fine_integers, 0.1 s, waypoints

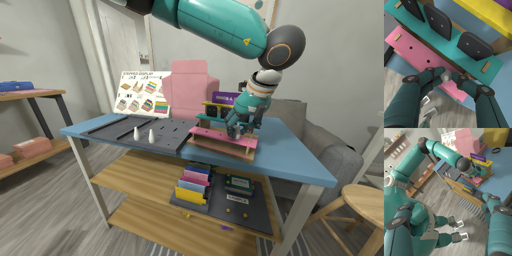R 382 -94 411, -8 83 -55, 88 -20 -43, 126, tips 0 -75 146, 12 74 147, -12 74 147. L 538 230 78, 27 34 -90, 78 -63 -1, 12, tips 0 14 145, 12 -13 146, -12 -17 146. Base. Head 46 23. Camera 171 66 250, 64 66 -40, 72 -70 0
38173,-9387,41069,-18678,-11677,-5319,12610,0,-7491,14558,1152,7365,14673,-1152,7365,14673,53818,23000,7778,-26018,-12391,-5886,1196,0,1388,14506,1152,-1331,14571,-1151,-1705,14637,0,0,0,8002,4088

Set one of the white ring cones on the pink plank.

38179,-9424,41111,-18703,-11658,-5338,12610,0,-7487,14559,1152,7360,14675,-1151,7360,14675,53818,23000,7178,-25985,-12385,-5863,86,0,-801,13410,1152,257,13887,-1151,188,13851,-7,-2,-1,7998,4085
